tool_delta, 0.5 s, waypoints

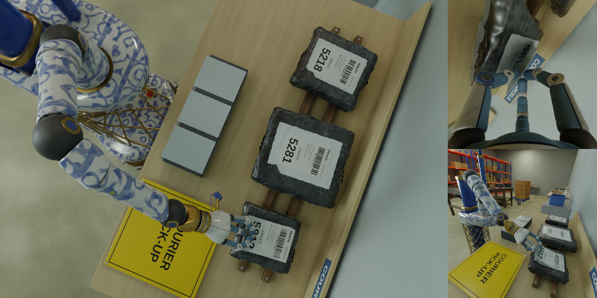R 85 998 -126, 83 49 -27, 47 -87 -16, 7, tips 0 -13 145, 9 5 144, -9 6 144. Base. Camera 1962, 1 99 12, 100 -1 0

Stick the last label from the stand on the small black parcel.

R498502510531499500536t500477502i516509503m483509503 B500500500
